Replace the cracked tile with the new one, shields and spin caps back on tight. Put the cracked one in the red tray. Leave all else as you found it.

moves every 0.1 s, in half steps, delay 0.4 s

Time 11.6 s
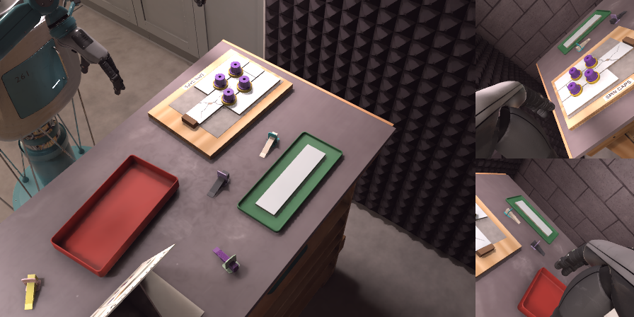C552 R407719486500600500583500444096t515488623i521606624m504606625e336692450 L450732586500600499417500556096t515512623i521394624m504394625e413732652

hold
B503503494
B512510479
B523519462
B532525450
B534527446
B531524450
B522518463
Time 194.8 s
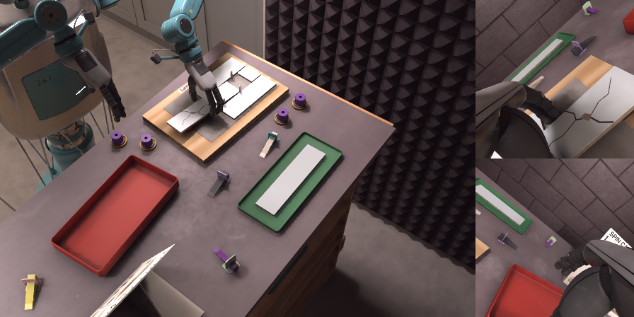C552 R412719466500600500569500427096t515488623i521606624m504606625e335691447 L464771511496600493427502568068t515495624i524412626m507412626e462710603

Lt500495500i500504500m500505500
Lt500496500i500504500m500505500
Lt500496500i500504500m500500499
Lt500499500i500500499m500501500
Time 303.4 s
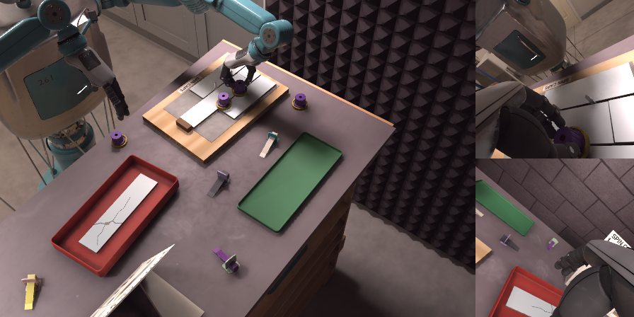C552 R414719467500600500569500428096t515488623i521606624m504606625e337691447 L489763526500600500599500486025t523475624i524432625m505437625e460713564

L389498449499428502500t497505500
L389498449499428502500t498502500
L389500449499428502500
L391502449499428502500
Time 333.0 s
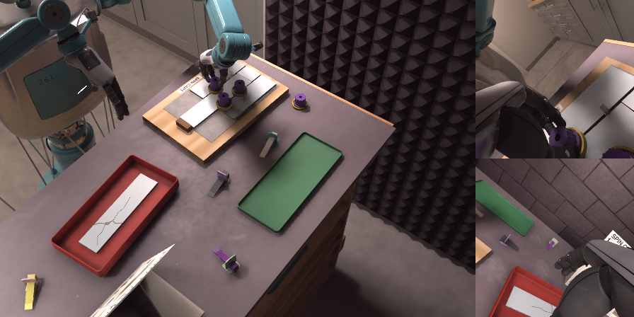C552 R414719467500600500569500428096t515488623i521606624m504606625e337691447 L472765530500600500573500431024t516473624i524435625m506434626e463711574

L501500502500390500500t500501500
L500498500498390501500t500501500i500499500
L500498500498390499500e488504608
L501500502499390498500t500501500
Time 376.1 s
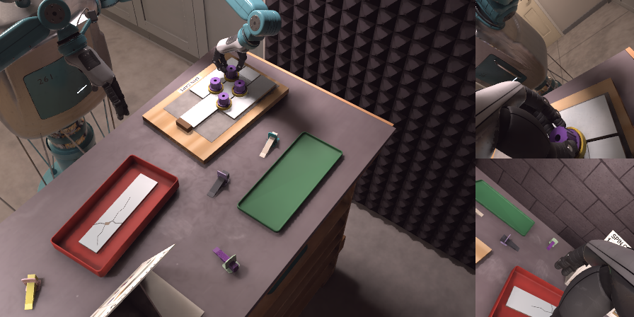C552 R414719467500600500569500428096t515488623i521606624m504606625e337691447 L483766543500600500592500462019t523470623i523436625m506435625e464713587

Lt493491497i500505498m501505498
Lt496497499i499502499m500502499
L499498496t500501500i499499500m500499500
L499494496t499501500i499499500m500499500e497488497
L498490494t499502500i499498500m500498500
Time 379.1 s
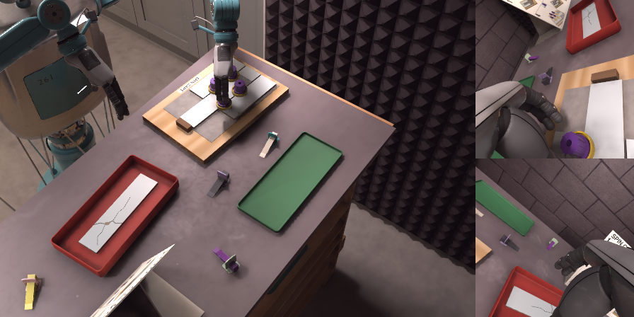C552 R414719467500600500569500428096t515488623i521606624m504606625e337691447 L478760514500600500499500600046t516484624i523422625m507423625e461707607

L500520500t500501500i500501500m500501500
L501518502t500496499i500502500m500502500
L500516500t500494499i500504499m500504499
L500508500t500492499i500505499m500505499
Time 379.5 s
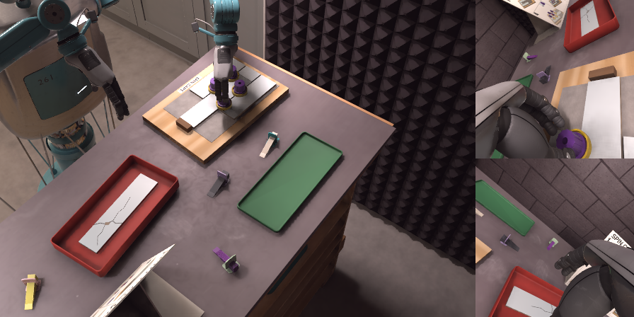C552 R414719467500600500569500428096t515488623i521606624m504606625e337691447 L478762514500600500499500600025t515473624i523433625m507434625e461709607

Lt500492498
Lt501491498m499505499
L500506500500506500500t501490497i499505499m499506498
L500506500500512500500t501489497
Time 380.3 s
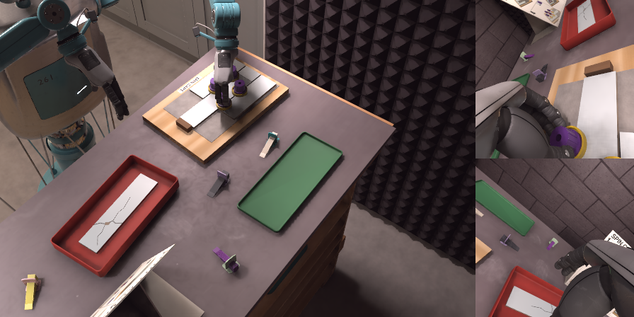C552 R414719467500600500569500428096t515488623i521606624m504606625e337691447 L478766514500600499501501600021t516472624i524436625m506436625e461710607

L498504501500594500500t495485495i499509497m500507497
L498504501500594500500t493485495i499510497
L496504501501564502500t492484495i499511497m501507497
Lt489484495
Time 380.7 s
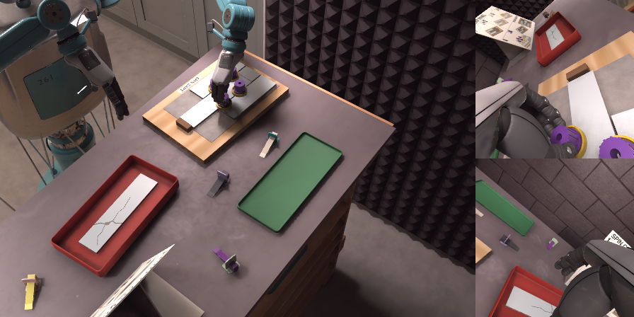C552 R414719467500600500569500428096t515488623i521606624m504606625e337691447 L478766514500600500540500592020t520471624i524435625m506436625e463713602

Lt488484495
Lt488484495i499508498
Lt494489497i499506498m501506498
L500500500t496495499i499502499m500502499
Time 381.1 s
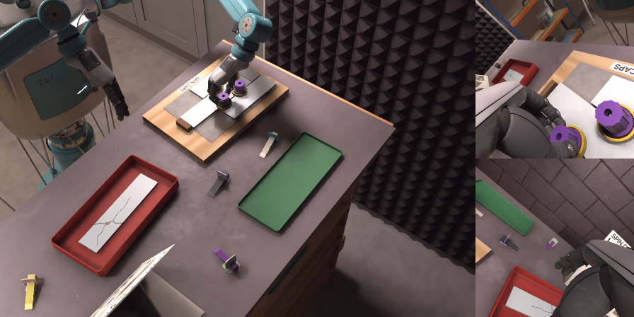C552 R414719467500600500569500428096t515488623i521606624m504606625e337691447 L478766514500600500580500560019t523470624i524436625m505437624e465715587

Lt500501500i500499500m500499500
L500498500i500499500m500499500
L500492500t499502500i500499500m500498500
L500474500500502500500t499502500i500498500m500498500
L499452502t498505500i500494500m500495500e496474499
L495434510t496511500i500489500m500489500e493466510
L488424524t495516500i500485500m501484500
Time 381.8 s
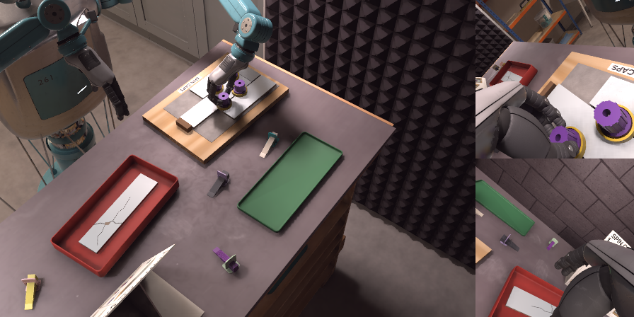C552 R414719467500600500569500428096t515488623i521606624m504606625e337691447 L478766514500600500581500559022t523471624i524435625m505435625e465715586

L473434552t495514500i500487500m501487500
L459448574
L454456586t498503500e486496594
L456460584e480498589
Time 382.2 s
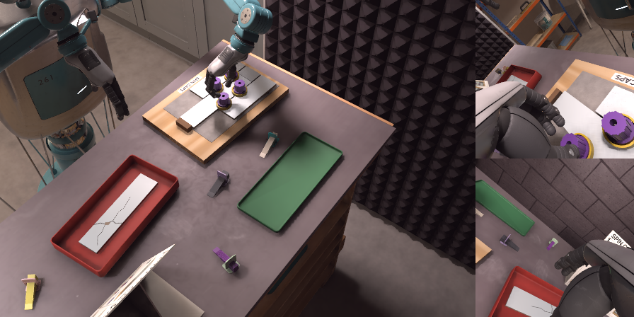C552 R414719467500600500569500428096t515488623i521606624m504606625e337691447 L477757515500600500581500559033t521477624i524428625m505429625e464711587

L461468574
L467476560t499500500
L481486535
L493494512
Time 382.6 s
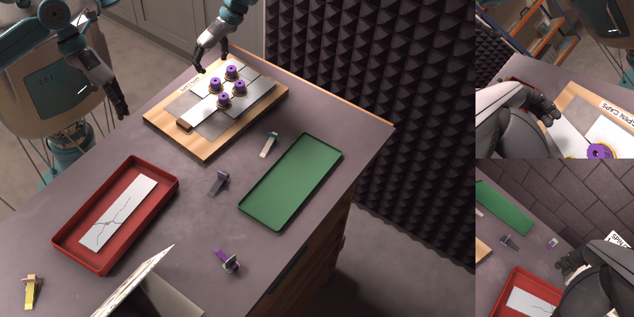C552 R414719467500600500569500428096t515488623i521606624m504606625e337691447 L470744529500600500581500559059t516490624i524416625m506416625e462708603

hold
hold
hold
hold
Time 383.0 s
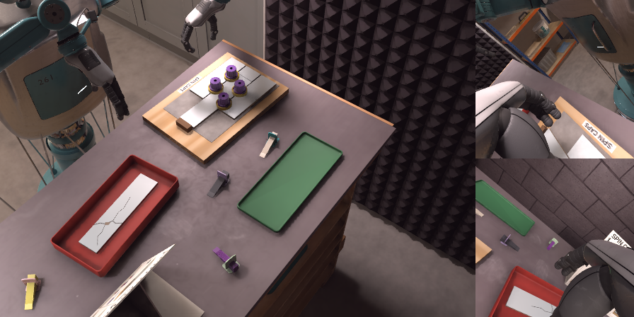C552 R414719467500600500569500428096t515488623i521606624m504606625e337691447 L463739542500600500581500559060t515490624i524416625m506416625e459710615

hold
hold
hold
hold
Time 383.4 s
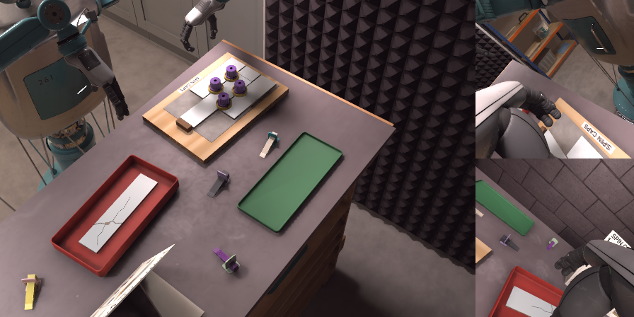C552 R414719467500600500569500428096t515488623i521606624m504606625e337691447 L463738542500600500581500558060t515491624i524416625m506416625e459710615

hold
hold
hold
hold
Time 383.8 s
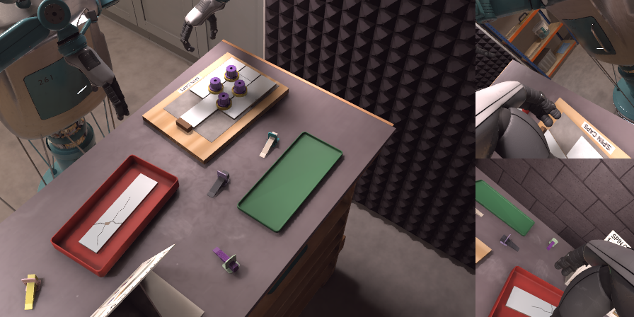C552 R414719467500600500569500428096t515488623i521606624m504606625e337691447 L463739542500600500581500558060t515491624i524416625m506416625e459710615

hold
hold
hold
hold
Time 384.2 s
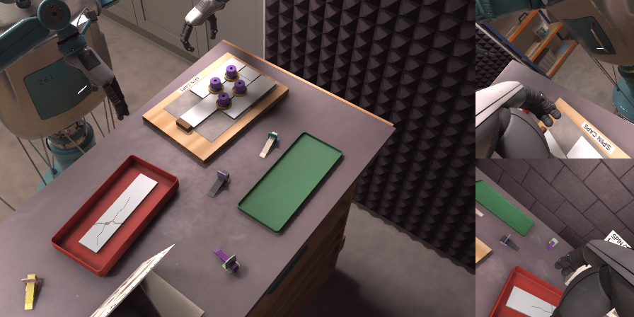C552 R414719467500600500569500428096t515488623i521606624m504606625e337691447 L463739542500600500581500558060t515491624i524416625m506416625e459710615

done
